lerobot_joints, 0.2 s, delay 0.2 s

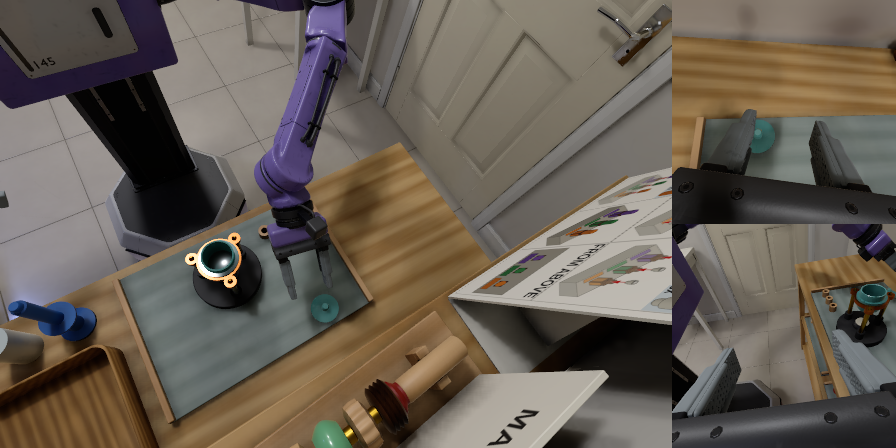R joints 140 99 48 134 -15 -72 134, 352 -170 263, 2 92 -40, 100 1 5, 94. L joints 103 44 67 93 43 47 48, 700 192 147, 75 -13 -65, -17 -99 0, 56. Torso joints 666. Camera 822 87 781, -29 29 -91, 49 86 12
{"right_j1.pos": 139.5, "right_j2.pos": 99.4, "right_j3.pos": 48.0, "right_j4.pos": 133.7, "right_j5.pos": -14.8, "right_j6.pos": -71.7, "right_j7.pos": 134.0, "right_grip.pos": 100, "left_j1.pos": 102.8, "left_j2.pos": 44.4, "left_j3.pos": 66.9, "left_j4.pos": 92.6, "left_j5.pos": 43.4, "left_j6.pos": 46.9, "left_j7.pos": 48.0, "left_grip.pos": 59, "t1.pos": 665.5}

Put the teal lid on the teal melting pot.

{"right_j1.pos": 139.5, "right_j2.pos": 99.5, "right_j3.pos": 48.0, "right_j4.pos": 133.8, "right_j5.pos": -14.8, "right_j6.pos": -71.8, "right_j7.pos": 134.0, "right_grip.pos": 100, "left_j1.pos": 92.8, "left_j2.pos": 42.0, "left_j3.pos": 66.9, "left_j4.pos": 83.0, "left_j5.pos": 35.8, "left_j6.pos": 37.4, "left_j7.pos": 55.8, "left_grip.pos": 59, "t1.pos": 665.6}
